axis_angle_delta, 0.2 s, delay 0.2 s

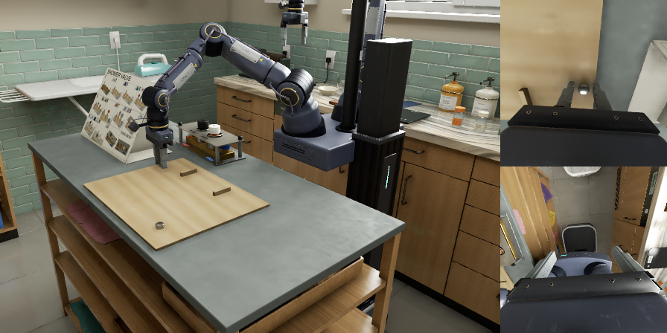R 348 -80 366, 0 0 -100, 0 -100 0, 110. L 260 632 22, 0 -1 -100, 100 -7 0, 36. Base. Camera -947 1272 563, 70 -60 -38, -65 -76 1

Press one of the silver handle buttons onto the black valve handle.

right position: 0.0 0.0 0.0
left position: 0.0 0.0 0.1; gripper: 1.1
base: 0.0 0.0 0.0
